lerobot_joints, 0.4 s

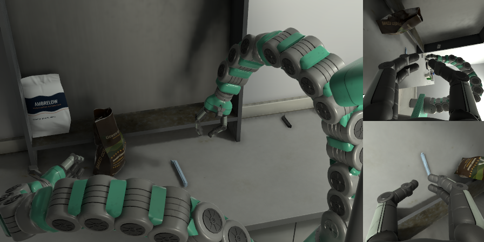R joints 19 7 -8 24 41 20 -76, 616 -223 200, 22 29 -93, 69 63 36, 19, tips 0 -19 144, 12 17 146, -12 17 146. L joints 20 15 12 18 55 32 43, 694 250 300, 27 -94 -20, -23 -26 94, 18, tips 0 18 144, 12 -16 145, -12 -16 145. Camera -366 918 1312, 57 -59 -58, -73 -69 -1
{"right_j1.pos": 18.9, "right_j2.pos": 6.6, "right_j3.pos": -8.1, "right_j4.pos": 24.5, "right_j5.pos": 41.4, "right_j6.pos": 19.7, "right_j7.pos": -76.1, "right_grip.pos": 15, "right_thumb_x.pos": 0.0, "right_thumb_y.pos": -19.1, "right_thumb_z.pos": 144.0, "right_index_x.pos": 11.5, "right_index_y.pos": 16.5, "right_index_z.pos": 145.6, "right_middle_x.pos": -11.5, "right_middle_y.pos": 16.5, "right_middle_z.pos": 145.6, "left_j1.pos": 20.1, "left_j2.pos": 15.4, "left_j3.pos": 11.9, "left_j4.pos": 17.6, "left_j5.pos": 55.4, "left_j6.pos": 32.0, "left_j7.pos": 43.0, "left_grip.pos": 14, "left_thumb_x.pos": 0.0, "left_thumb_y.pos": 18.2, "left_thumb_z.pos": 143.6, "left_index_x.pos": 11.5, "left_index_y.pos": -16.4, "left_index_z.pos": 144.9, "left_middle_x.pos": -11.5, "left_middle_y.pos": -16.4, "left_middle_z.pos": 144.9}

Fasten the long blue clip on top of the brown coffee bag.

{"right_j1.pos": 15.6, "right_j2.pos": 10.1, "right_j3.pos": -14.2, "right_j4.pos": 21.9, "right_j5.pos": 38.8, "right_j6.pos": 17.5, "right_j7.pos": -75.1, "right_grip.pos": 21, "right_thumb_x.pos": 0.0, "right_thumb_y.pos": -22.2, "right_thumb_z.pos": 145.4, "right_index_x.pos": 11.5, "right_index_y.pos": 21.3, "right_index_z.pos": 146.9, "right_middle_x.pos": -11.5, "right_middle_y.pos": 21.3, "right_middle_z.pos": 146.9, "left_j1.pos": 16.9, "left_j2.pos": 18.8, "left_j3.pos": 11.3, "left_j4.pos": 14.2, "left_j5.pos": 61.0, "left_j6.pos": 33.9, "left_j7.pos": 55.2, "left_grip.pos": 20, "left_thumb_x.pos": 0.0, "left_thumb_y.pos": 21.9, "left_thumb_z.pos": 145.6, "left_index_x.pos": 11.5, "left_index_y.pos": -21.2, "left_index_z.pos": 146.7, "left_middle_x.pos": -11.5, "left_middle_y.pos": -21.2, "left_middle_z.pos": 146.7}
